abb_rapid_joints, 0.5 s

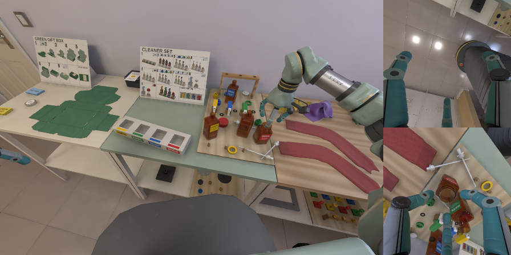R joints 77 58 -67 90 -142 126 85, 512 -400 152, 0 0 -100, 18 98 0, 59, tips 0 -38 147, 32 19 147, -32 19 147. L joints 127 86 -100 124 -128 143 -74, 304 430 276, 0 0 -100, 50 -87 0, 142, tips 0 82 147, 71 -41 147, -71 -41 147. Torso joints 355. Base. Head -8 47. Camera 104 -11 590, 68 -9 -73, -14 -99 0
T_ROB_R: MoveAbsJ [76.6,57.6,-67.2,89.5,-142.2,126.2,85.3], vmax, fine, tool0;
T_ROB_R: g_MoveTo 58.9;
T_ROB_R: Set_thumb [0.0,-37.5,146.8];
T_ROB_R: Set_index [32.4,18.7,146.8];
T_ROB_R: Set_middle [-32.4,18.7,146.8];
T_ROB_L: MoveAbsJ [127.2,85.7,-100.4,124.2,-127.9,142.7,-74.4], vmax, fine, tool0;
T_ROB_L: g_MoveTo 142.1;
T_ROB_L: Set_thumb [0.0,82.0,146.6];
T_ROB_L: Set_index [71.1,-41.0,146.5];
T_ROB_L: Set_middle [-71.1,-41.0,146.5];
Set_torso [355.0];
Set_base [0.0,0.0,0.0];
Set_head [-7.9,46.7];

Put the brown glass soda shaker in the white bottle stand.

T_ROB_R: MoveAbsJ [70.7,57.1,-65.6,89.0,-142.1,120.6,87.9], vmax, fine, tool0;
T_ROB_R: g_MoveTo 59.1;
T_ROB_R: Set_thumb [0.0,-37.8,146.8];
T_ROB_R: Set_index [32.7,18.9,146.9];
T_ROB_R: Set_middle [-32.8,18.9,146.9];
